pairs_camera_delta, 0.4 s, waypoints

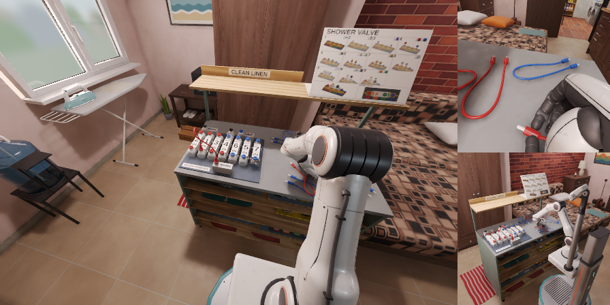R 468 92 895, 19 37 91, 91 28 -30, 2, tips 24 49 155, 25 82 157, 9 62 105, -14 57 94, -31 55 85. Base. Head 14 43. Camera 1541, 0 -73 -69

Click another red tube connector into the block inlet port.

position x=+0 y=+3 z=+3 rotation rx=-0.1 ry=+0.0 rz=+0.0 grip=-2 thumb thumb_x=+1 thumb_y=+7 thumb_z=-3 index index_x=+2 index_y=-8 index_z=-4 middle middle_x=+0 middle_y=+0 middle_z=-5 ring ring_x=+0 ring_y=+0 ring_z=-4 little little_x=+1 little_y=+1 little_z=-4 | base forward=+0 left=+0 turn_left=+0.0
